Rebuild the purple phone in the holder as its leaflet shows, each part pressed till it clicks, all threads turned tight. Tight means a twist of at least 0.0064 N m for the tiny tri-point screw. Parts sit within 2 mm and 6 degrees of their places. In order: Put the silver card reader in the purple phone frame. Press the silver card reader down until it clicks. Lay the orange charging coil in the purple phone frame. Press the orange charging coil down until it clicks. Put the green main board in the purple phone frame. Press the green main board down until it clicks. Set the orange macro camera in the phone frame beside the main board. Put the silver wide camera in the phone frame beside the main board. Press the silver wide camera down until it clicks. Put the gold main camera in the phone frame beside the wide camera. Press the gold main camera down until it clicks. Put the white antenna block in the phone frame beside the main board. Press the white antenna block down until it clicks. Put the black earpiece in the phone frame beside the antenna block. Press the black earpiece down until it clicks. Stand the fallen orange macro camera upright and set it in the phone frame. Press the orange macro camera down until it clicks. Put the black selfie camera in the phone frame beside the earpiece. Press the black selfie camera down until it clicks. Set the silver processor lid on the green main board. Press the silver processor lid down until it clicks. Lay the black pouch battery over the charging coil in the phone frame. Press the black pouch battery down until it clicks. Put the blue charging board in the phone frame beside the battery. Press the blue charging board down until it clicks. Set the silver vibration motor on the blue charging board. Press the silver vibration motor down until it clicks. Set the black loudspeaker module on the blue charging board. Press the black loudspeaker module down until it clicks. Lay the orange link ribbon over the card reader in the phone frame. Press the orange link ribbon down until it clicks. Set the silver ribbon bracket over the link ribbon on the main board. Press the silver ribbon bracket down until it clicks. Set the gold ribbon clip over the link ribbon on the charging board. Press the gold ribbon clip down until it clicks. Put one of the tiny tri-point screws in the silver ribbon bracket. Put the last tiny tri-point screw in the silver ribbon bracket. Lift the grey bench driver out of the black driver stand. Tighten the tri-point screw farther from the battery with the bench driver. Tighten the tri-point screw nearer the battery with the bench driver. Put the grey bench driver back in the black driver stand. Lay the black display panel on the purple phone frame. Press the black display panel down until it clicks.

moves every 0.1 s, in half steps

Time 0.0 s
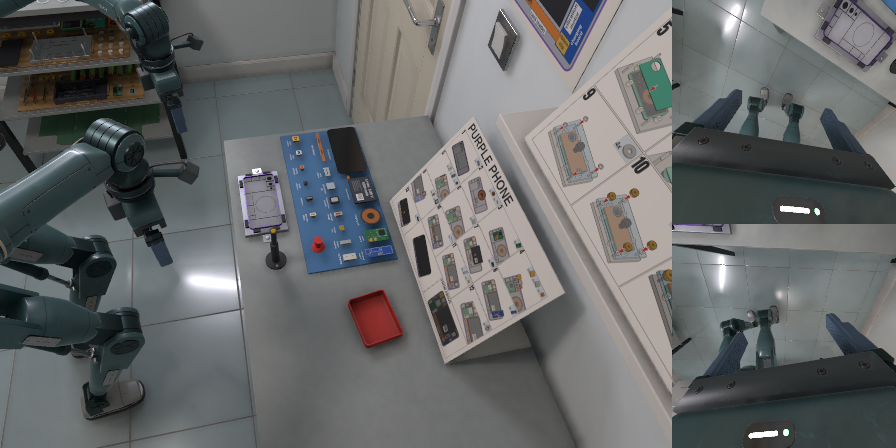C555 R430682372501600501544500410110e391615308 L420696460501600500544500410110e360645507

hold
B501499499
B505495497
B510490495
B515485492
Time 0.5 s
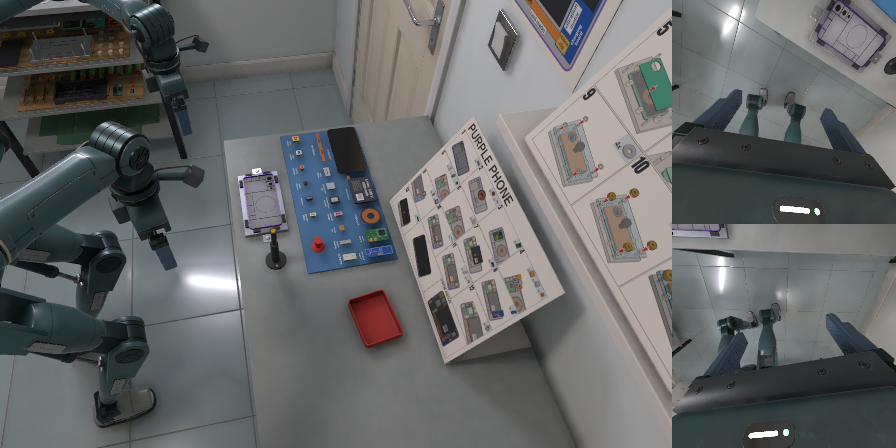C555 R433682369501600501543500410110e393615306 L424696458501600500543499410110e364645505

B520481489
B524477487
B527474485
B531470483
B533467481
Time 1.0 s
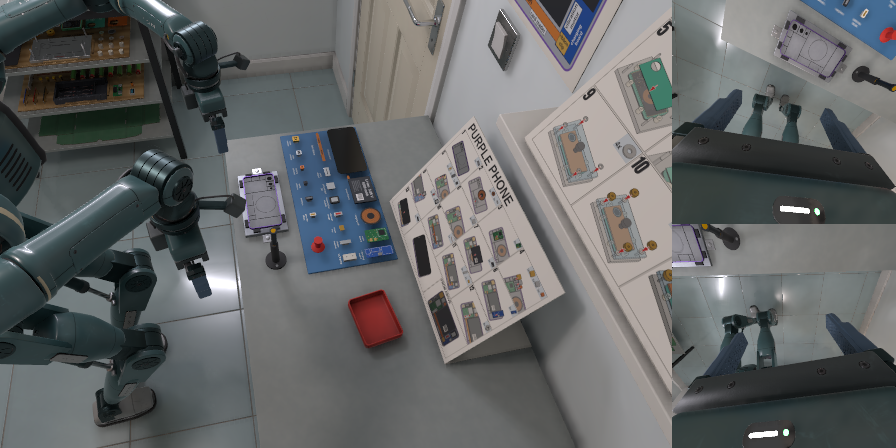C555 R451682356501600501538500407110e406615296 L446696445501600500538500408110e387645497

B535465480
B537464480
B538463479
B538463479
B537463479
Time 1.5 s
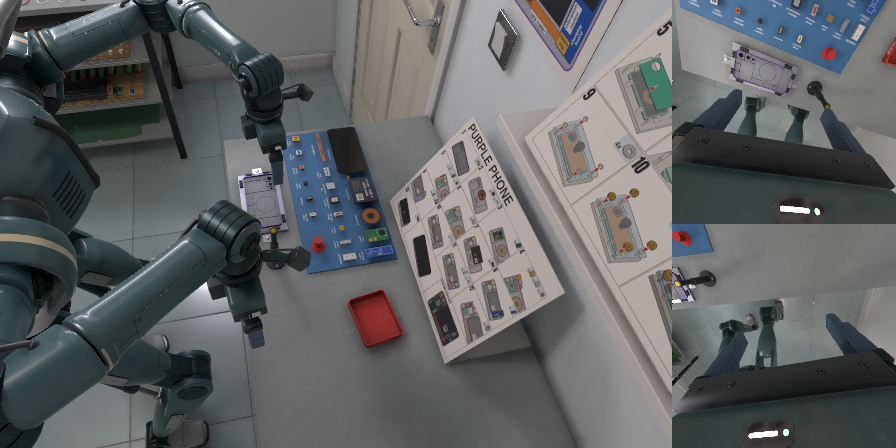C555 R474682335501600501530500405110e425615279 L477696424501600500531500405110e422645481

B536464480
B535466481
B533468482
B530471483
B526474485
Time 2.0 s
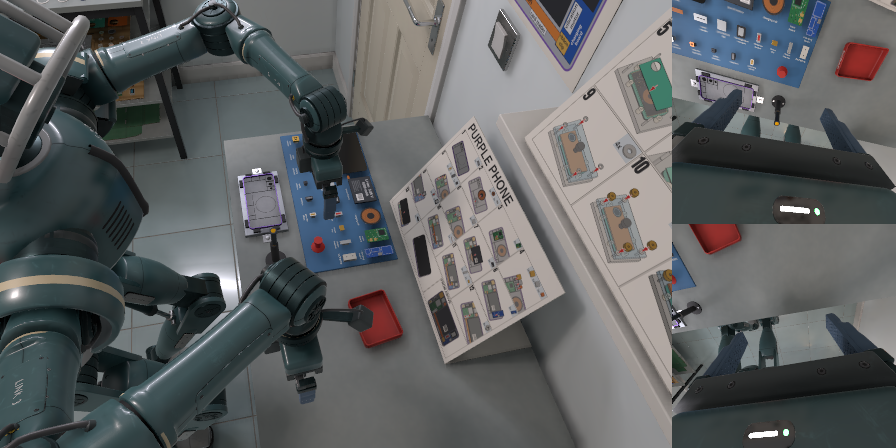C555 R493682315501600501524501403110e440615263 L502696404500600500524500403110e452645464

B522478487
B519482490
B515486492
B509491495
B504496497
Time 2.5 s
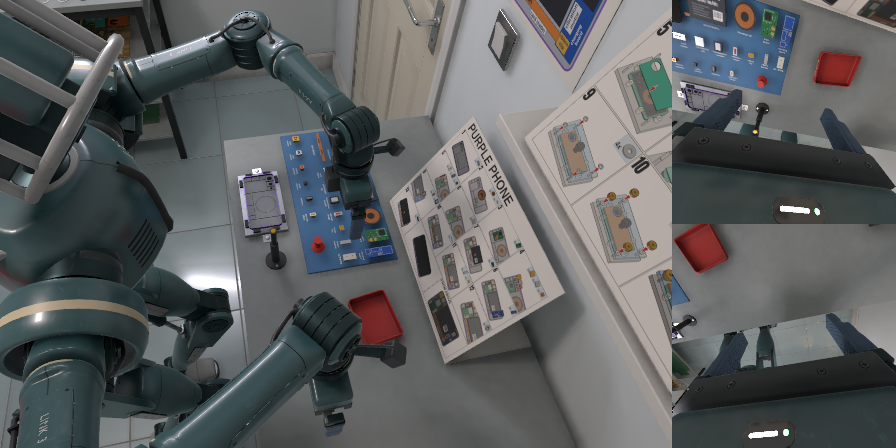C555 R501683306501600501521501402110e447615254 L513696395500600500521500402110e466645455

hold
hold
hold
hold
L497502514
L494506535
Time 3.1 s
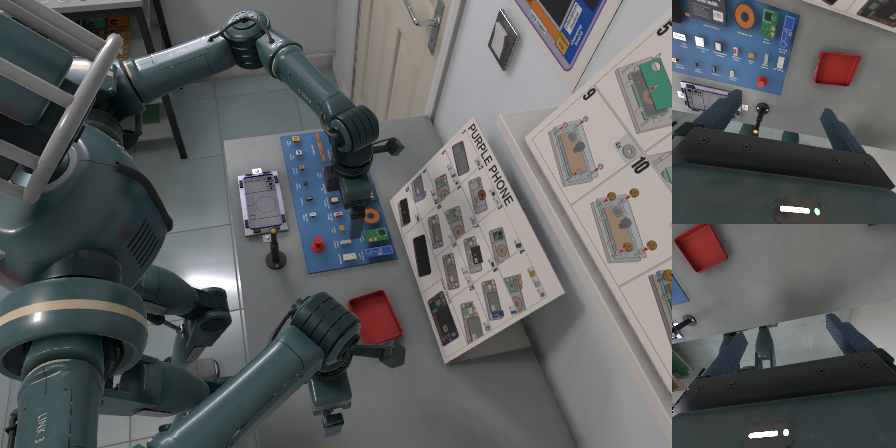C555 R500682306501600501520500402110e447615254 L512696396501600500521500402110e466645456

L491510563
L487514584
L484516598
L485516602
L485516604
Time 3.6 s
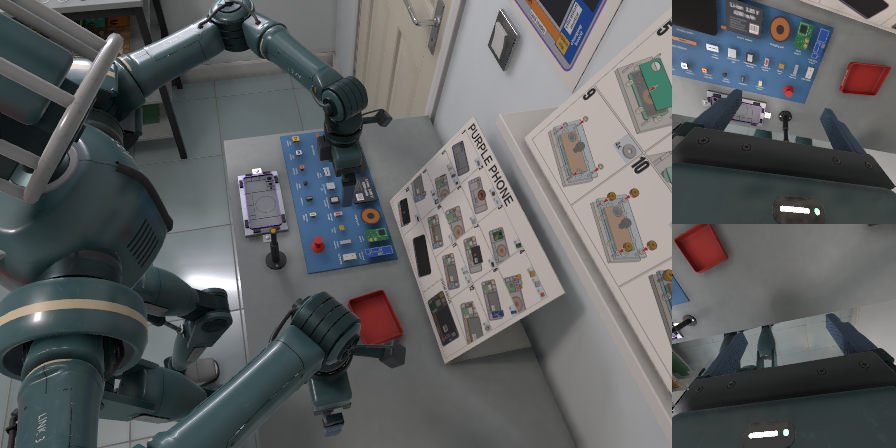C555 R501682306501600501520500402110e447615254 L509700419501600500521499402110e456648473

L483516602
L482516600
L486516592500500502500
L489512568e465498528
L495506545e478496516
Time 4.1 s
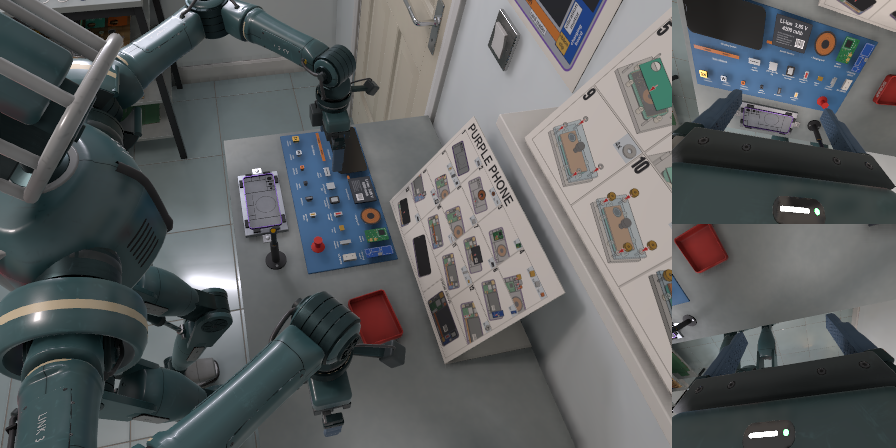C555 R501682306501600501520500402110e447615254 L505704444500600499521499402110e443651486

L498502520
L499502506
hold
hold
hold
L500494498
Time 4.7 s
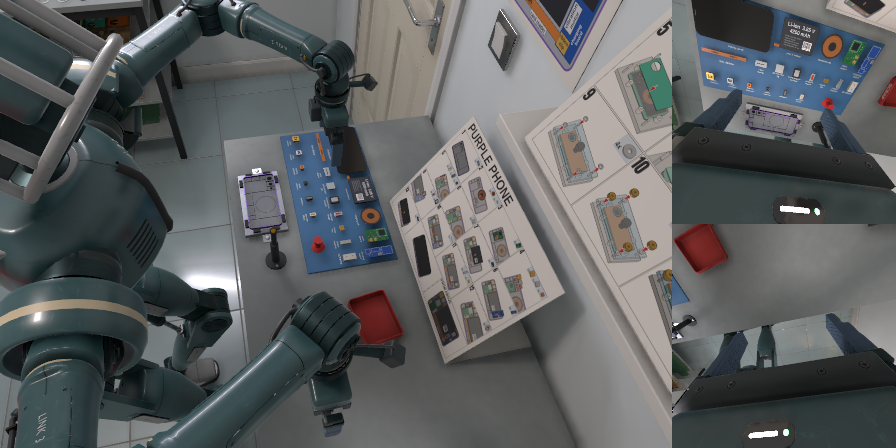C555 R501682306501600501520500402110e447615254 L505704447500600500521500402110e442651487

L500490500500500500494
L500496504
L501506510500500500482
L500526516
L500546522500500500477
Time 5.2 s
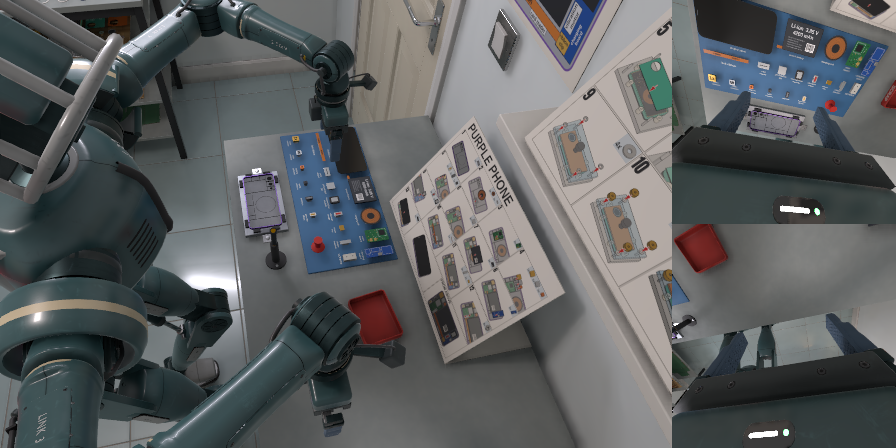C555 R501682306501600501520500402110e447615254 L505707449500600500521500402084e441652488

L501558526
L501564526500502500476
L501568526
L501572526502500500477
L499578528
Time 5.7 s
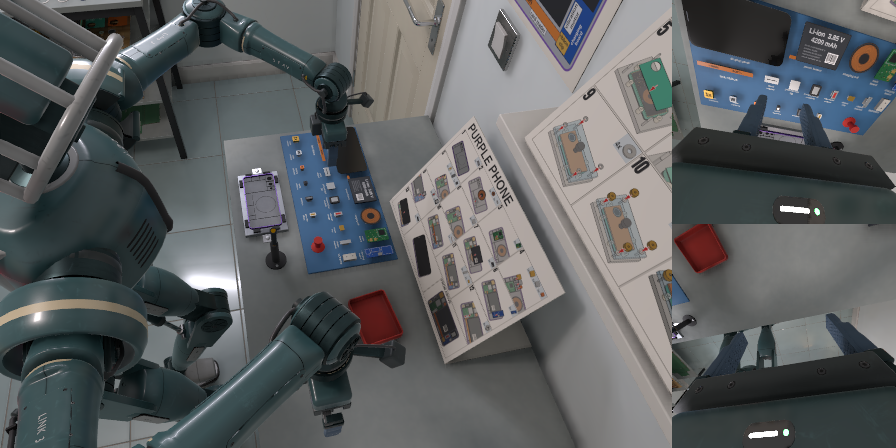C555 R501682306501600501520500402110e447615254 L505726456500600500520500402042e439659489

L499576526500500498488
L501560524
L500540522
L499524514
L501516508
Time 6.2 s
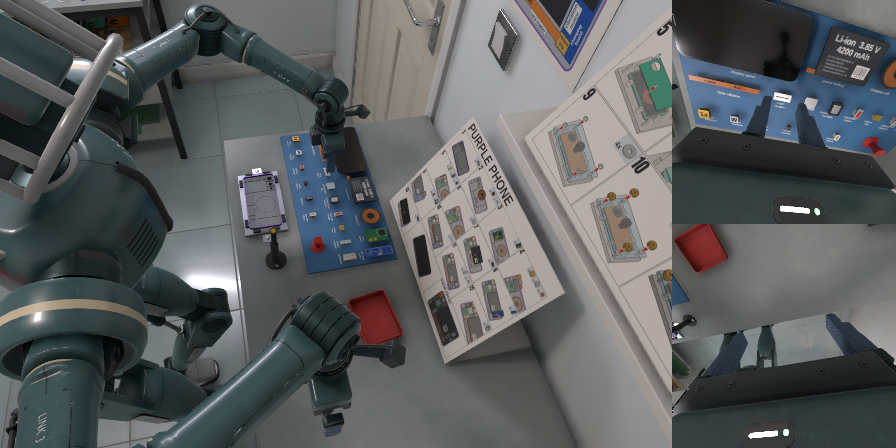C555 R501682306501600501520500402110e447615254 L506739462501600500520500402035e438665490

L500512504
L500510500
hold
hold
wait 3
L500508500
